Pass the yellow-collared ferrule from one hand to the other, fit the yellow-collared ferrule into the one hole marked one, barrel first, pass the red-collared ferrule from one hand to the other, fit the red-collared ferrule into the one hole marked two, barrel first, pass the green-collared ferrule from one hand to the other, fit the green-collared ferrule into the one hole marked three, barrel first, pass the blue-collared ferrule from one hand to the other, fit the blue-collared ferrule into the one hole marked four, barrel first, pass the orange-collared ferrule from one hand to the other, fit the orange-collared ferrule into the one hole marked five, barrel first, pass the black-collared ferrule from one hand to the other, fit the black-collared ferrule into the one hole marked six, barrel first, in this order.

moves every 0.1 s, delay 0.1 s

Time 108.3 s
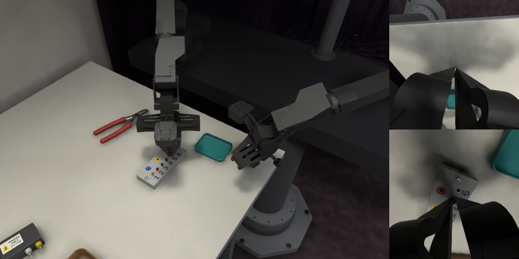C546 R486654376500598481600500501005 L534654372475589537424505436003

R497495493
hold
hold
R497494494498501500510
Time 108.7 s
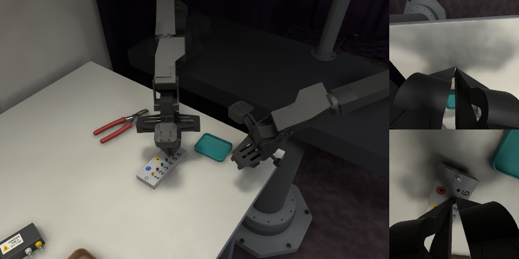C546 R486654376500598482600500501005 L534654371475589537424505436003

R497494494498501500508
hold
hold
R499484494497500500500 L495485501500500503500
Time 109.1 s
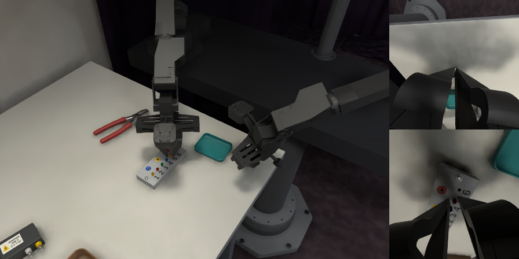C546 R485654375500598482600500501013 L534654371475589537424505436003

R500466493496500500500 L494464501499501504500
R501448491493500497500 L489447499501499508500
R500430485489502492500 L479434495503497514500
R498423479485504487510 L469436489506494519500
R496428477484507483500 L464452483509491520500
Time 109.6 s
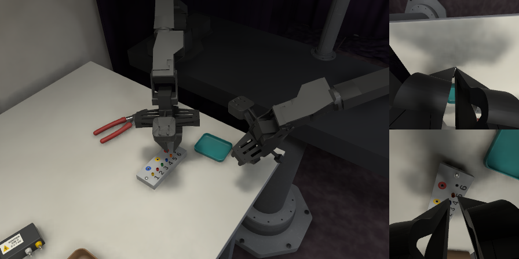C546 R486645374505598480600495501016 L532646372471588539424503435003

R495434476484508480500 L463464478510489520500
R497438476484507479500 L461467476511488521500
R499443475485507479500 L462469477511489521500
R500449475486507479500 L462471479512489521500
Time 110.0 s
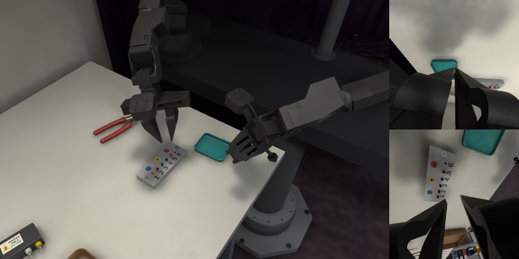C546 R485631368523592467596474494023 L522638366451575544431497427003

R502460477488506481500 L463471479512489520500
R505475480490504486500 L464471479513490520500
R507486484 L464471478514490520500
R506493488495501496500 L465471477514491520500
